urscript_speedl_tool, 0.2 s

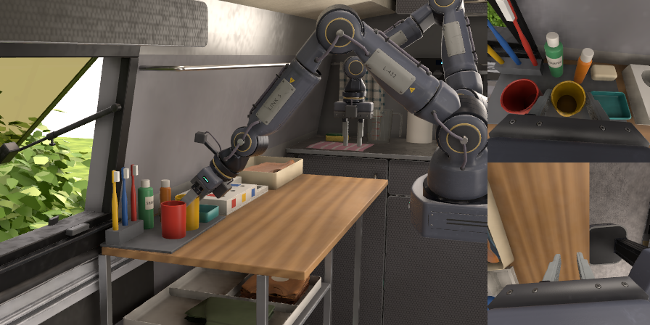R 329 257 1983, 0 100 0, 94 0 -35, 30. L -133 347 1524, -66 71 25, 36 0 93, 64. Base. Camera 1239, 0 16 99, 100 0 0

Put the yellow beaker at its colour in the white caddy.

speedl(in_tool([0.000, 0.000, 0.000, 0.00, 0.00, 0.00]), a=5) # right
rq_move(185) # right
speedl(in_tool([0.001, 0.001, -0.001, 0.00, 0.00, 0.00]), a=5) # left
rq_move(116) # left
set_base([0.000, 0.000, 0.00])
